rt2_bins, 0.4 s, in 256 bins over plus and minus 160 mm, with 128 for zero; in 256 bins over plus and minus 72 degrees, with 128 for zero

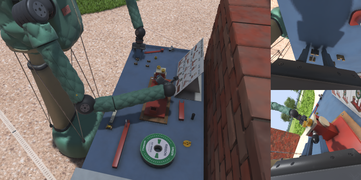R 720 21 135, -35 86 -36, 71 0 -71, 22. L 489 387 19, 0 -42 -91, 100 0 0, 40. Base. Camera 800 -1126 1131, -15 70 -70, 98 22 0

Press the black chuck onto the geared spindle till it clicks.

0 128 128 128 128 128 128 255 128 125 128 128 128 128 161 128 128 128
